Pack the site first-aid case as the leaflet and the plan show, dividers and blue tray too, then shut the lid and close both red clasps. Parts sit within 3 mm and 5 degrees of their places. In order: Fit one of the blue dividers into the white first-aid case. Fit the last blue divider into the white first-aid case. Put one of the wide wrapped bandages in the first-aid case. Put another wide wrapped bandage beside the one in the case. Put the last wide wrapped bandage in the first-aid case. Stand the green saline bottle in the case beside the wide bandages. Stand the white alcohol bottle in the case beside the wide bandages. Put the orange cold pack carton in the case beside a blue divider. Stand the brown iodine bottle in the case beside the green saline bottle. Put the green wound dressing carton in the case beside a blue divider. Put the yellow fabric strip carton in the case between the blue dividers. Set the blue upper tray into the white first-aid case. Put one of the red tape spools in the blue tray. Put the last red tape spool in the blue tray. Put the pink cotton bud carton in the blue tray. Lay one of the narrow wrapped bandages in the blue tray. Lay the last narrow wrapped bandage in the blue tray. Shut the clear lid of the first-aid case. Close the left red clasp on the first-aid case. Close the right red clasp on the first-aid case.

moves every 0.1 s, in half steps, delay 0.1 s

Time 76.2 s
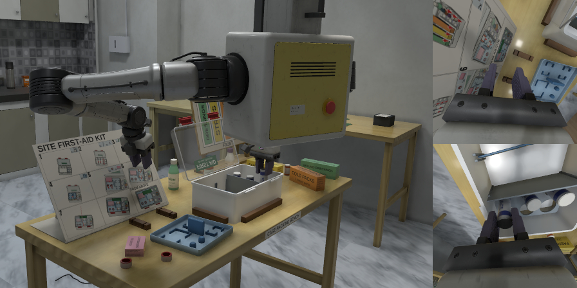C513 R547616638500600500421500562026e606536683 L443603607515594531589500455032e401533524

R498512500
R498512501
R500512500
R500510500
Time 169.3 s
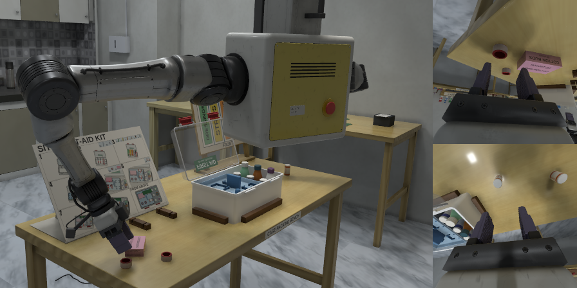C513 R556603700500600500573500569050e630532676 L445632519549587506489500599050e418525471

L489502487
hold
hold
L500500502
hold
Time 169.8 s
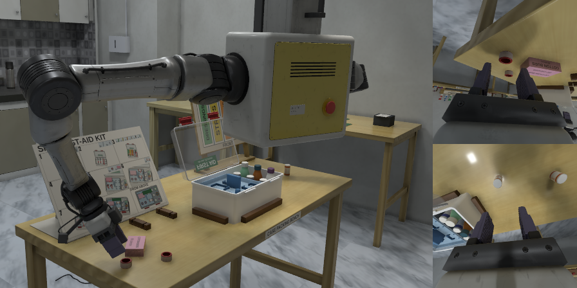C513 R556603700500600500573500569050e630532676 L443633516550587506488500599050e420524469

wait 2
L504508501500498500494
L510516500
L516526502
L518532502
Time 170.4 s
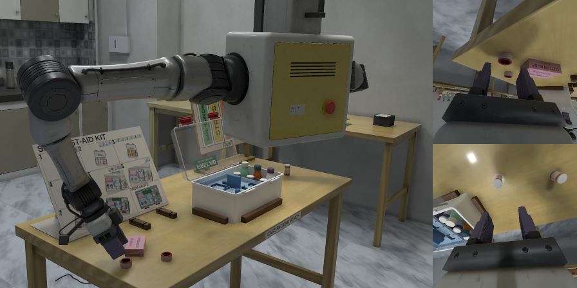C513 R556603700500600500573500569050e630532676 L443634517550587506488500599047e419525470

L518534502
L516528502
L510518500
L506510501
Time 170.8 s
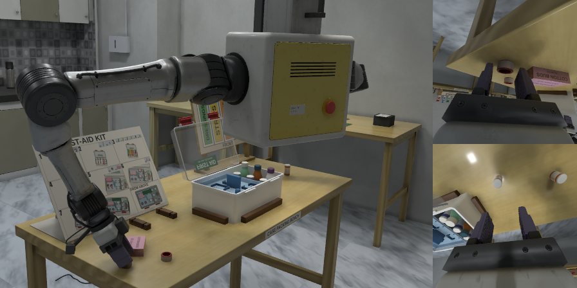C513 R556603700500600500573500569050e630532676 L447641517550587506488500599044e416529475

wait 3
L500500500500500500460
L500500500500500500460
L500500500500500500460
hold
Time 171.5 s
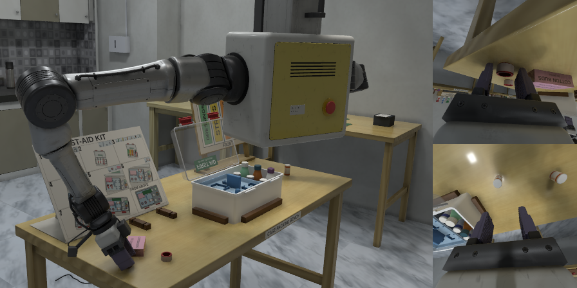C513 R556603700500600500573500569050e630532676 L448642517550587506488500599044e415530476

hold
L500500500500500500463
hold
hold
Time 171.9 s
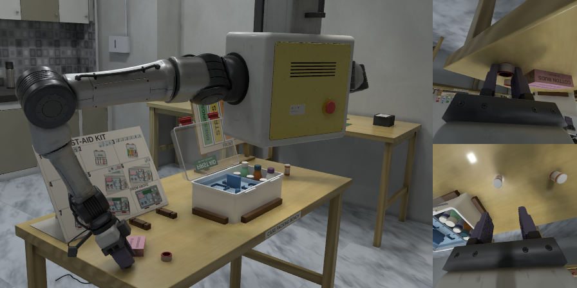C513 R556603700500600500573500569050e630532676 L448642517550587506488500599028e415530476

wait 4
L500496500
L501490502
L511480513500502500500
L522470526500504500500
L540462547501508502500
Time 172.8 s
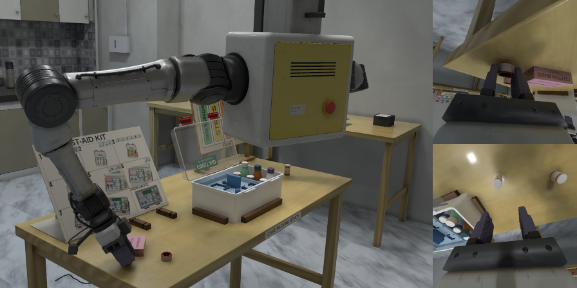C513 R556603700500600500573500569050e630532676 L449640518550587506488500599028e415529475

L554458563501510502500
L566458576504510501500
L569458581504510501500
L572458582502510500500
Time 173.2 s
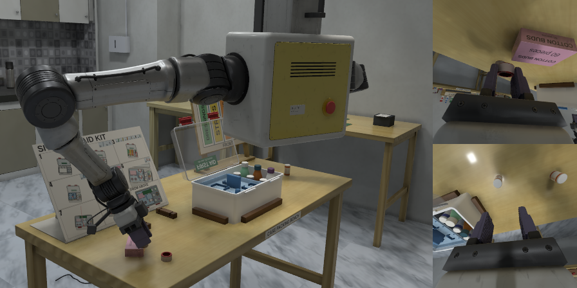C513 R556603700500600500573500569050e630532676 L459632530549587504494499600028e414531478

L574460582500510500500
L576464583500510500500
L577466581498508500500
L579468579496508499500
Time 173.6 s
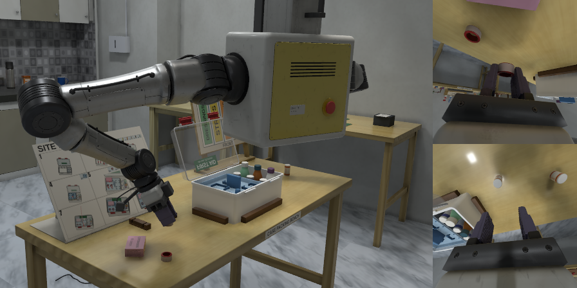C513 R556603700500600500573500569050e630532676 L474623547548588501502498600028e408540493

L579470579496508499500
L579470579497506497500
L579470579497506497500
L579472579496506499500e519546649
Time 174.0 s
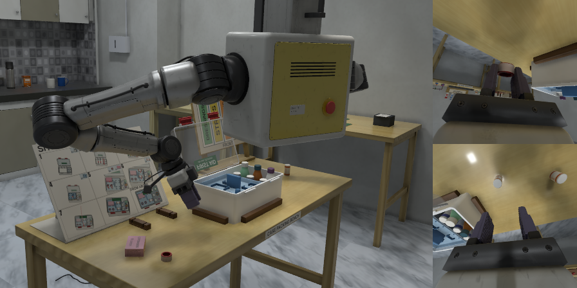C513 R556603700500600500573500569050e630532676 L490617563549587496507501600028e405552519

L577476581496506499500e529534649
L573484586499506498500
L568492591
L563504596502502499500
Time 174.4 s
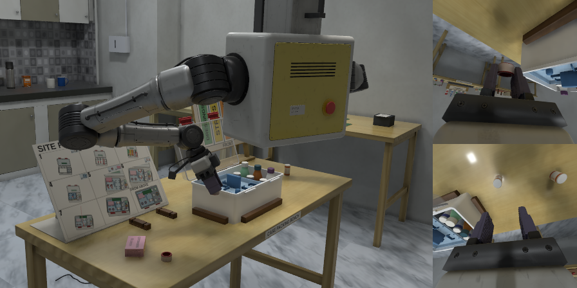C513 R556603700500600500573500569050e630532676 L506612580549587491512503599028e411560549

L558510597
L553516595504500499500e553514585
L546518588
L535518568504500499500
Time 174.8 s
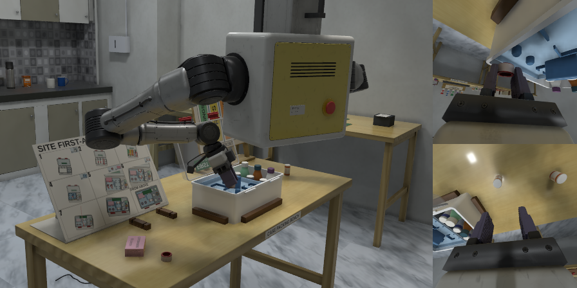C513 R556603700500600500573500569050e630532676 L519614600549587492513502599028e422565570

L524518545
L511514523
L504510509
L500506502
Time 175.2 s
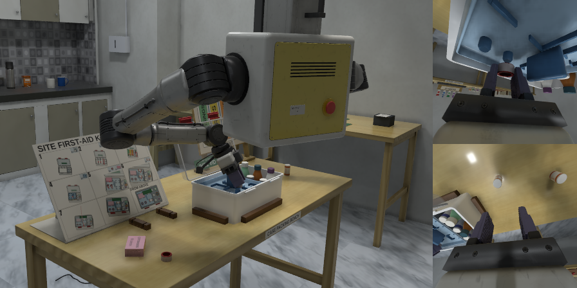C513 R556603700500600500573500569050e630532676 L524617611550586493513500599028e429567578

hold
hold
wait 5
L498502500
L499506498
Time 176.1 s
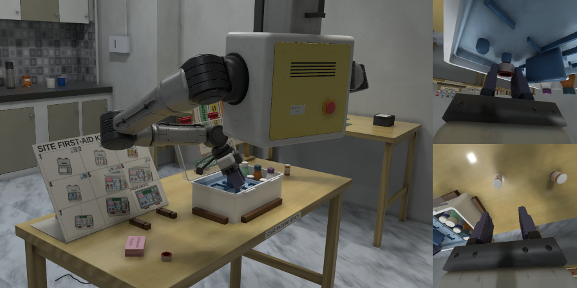C513 R556603700500600500573500569050e630532676 L524618611550586494513500599028e429568577

L499510498
L500512500
L500512500
L500512500
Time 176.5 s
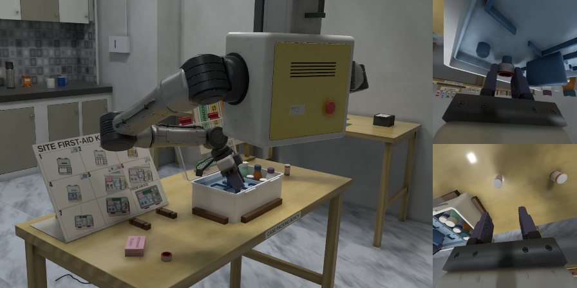C513 R556603700500600500573500569050e630532676 L524620611550586494513500599028e429569577

L500512500
L500512500
L500512500
L500508500
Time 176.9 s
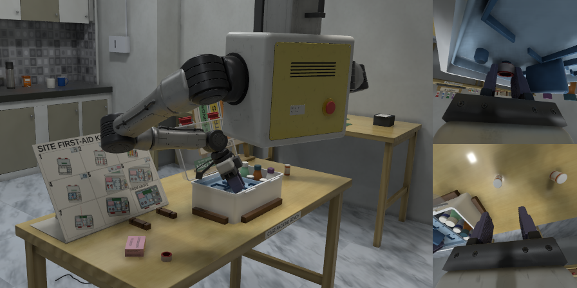C513 R556603700500600500573500569050e630532676 L524622611550586494513500599028e430570576

L500504500
hold
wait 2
L500500500500500502510
L500500500500500502508
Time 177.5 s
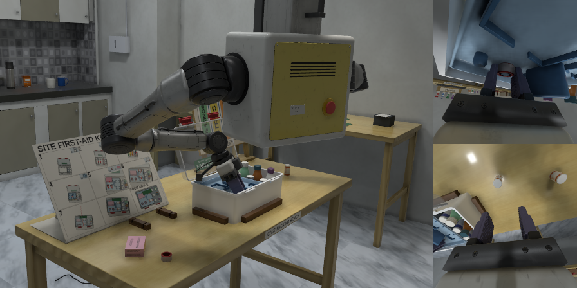C513 R556603700500600500573500569050e630532676 L524623611550586494513500599028e430570576

hold
hold
hold
hold
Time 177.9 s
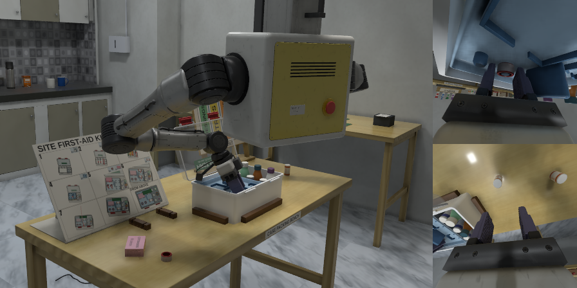C513 R556603700500600500573500569050e630532676 L524623611549587493513500599036e430570576

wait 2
L500494500
L500486498
L496476493500502500500
L487470485500506500500
L475466469500514500500e470470488
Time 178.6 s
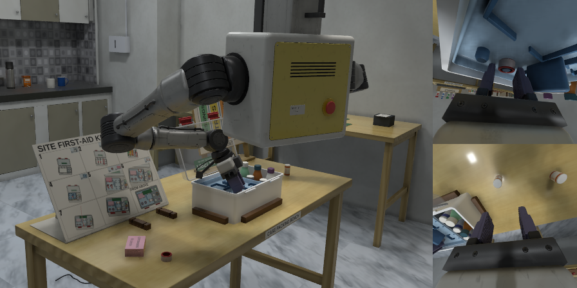C513 R556603700500600500573500569050e630532676 L524621610549587493513500599036e429569576

L461466451500520500500e459464475
L447470431500524500500e451464457
L440478419500528500514e446466441
L437492412500526500500e449472430
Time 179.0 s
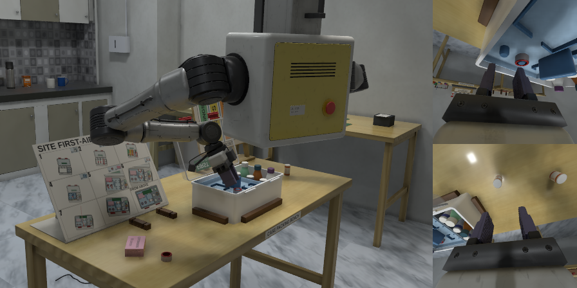C513 R556603700500600500573500569050e630533676 L516614601548587488525500597036e421563571

L438506410498522500500e454478421
L440518411498518500500
L440526409498516500500
L442530409500514500500
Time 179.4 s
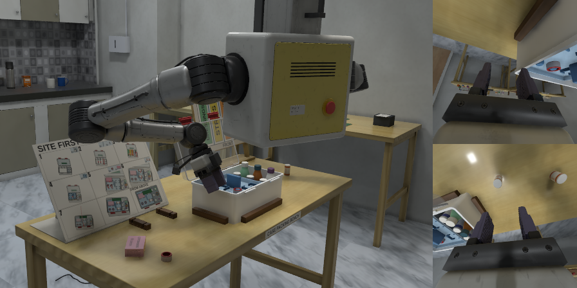C513 R556603700500600500573500569050e630532676 L503614583546587480541500591050e412558555

L442532409500512500500
L440532409500512500500
L440532409498512501500e484474399
L442530411500512502500e489468404
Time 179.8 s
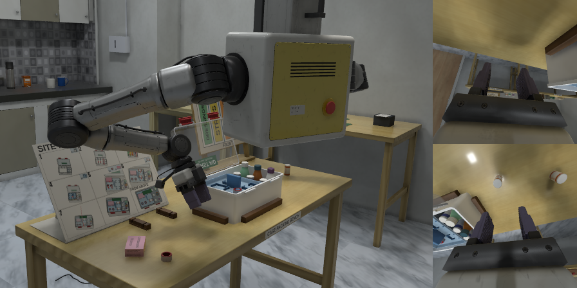C513 R556603700500600500573500569050e630532676 L491621564544587476549499587050e406555533

L442532411500510500500e495466402
L442532411500510500500
L442532411498512500500
L448528419500512502500
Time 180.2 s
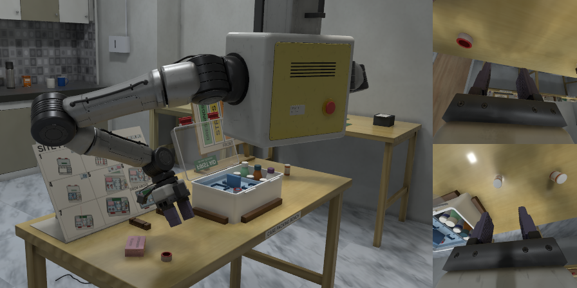C513 R556603700500600500573500569050e630532676 L479627545542587473556499583050e405548512

L455524431500510502500
L469516451
L479510470500504500500
L489506487
